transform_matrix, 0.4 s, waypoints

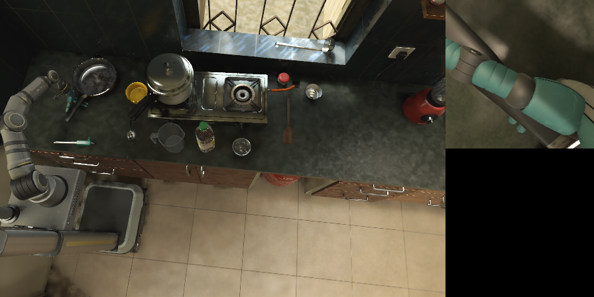R 544 0 37, -20 -83 -52, 12 50 -85, 45, tips 100 -2 42, 18 56 105, 3 56 106. Base. Camera -59 -797 1402, 30 3 -95, 10 -99 1
matrix: -0.972 0.122 -0.201 0.544 0.235 0.505 -0.831 0.000 0.000 -0.855 -0.519 0.037; gripper: 0.045; thumb: 0.100 -0.002 0.042; index: 0.018 0.056 0.105; middle: 0.003 0.056 0.106
base: 0.000 0.000 0.000

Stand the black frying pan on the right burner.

matrix: -0.972 0.118 -0.204 0.543 0.235 0.485 -0.842 -0.003 0.000 -0.867 -0.499 0.037; thumb: 0.100 -0.003 0.042; index: 0.019 0.056 0.106
